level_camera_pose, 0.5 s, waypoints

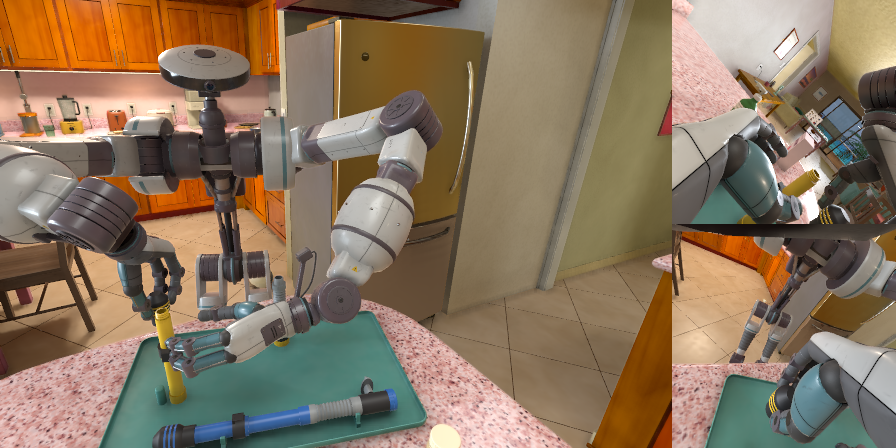R -341 406 585, -1 100 0, 13 0 99, 32, tips 21 29 153, 29 81 155, 5 81 154. L -238 407 501, -95 21 25, 25 -1 97, 63, tips 22 -16 153, 30 -99 154, 6 -100 154. Camera 585, 1 38 93, 100 -2 0
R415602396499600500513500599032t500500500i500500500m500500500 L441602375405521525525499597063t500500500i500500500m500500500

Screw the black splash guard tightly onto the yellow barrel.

R421576388499600498445501584017t504536488i499475491m501490496 L437602377406521526527499596064t500501500
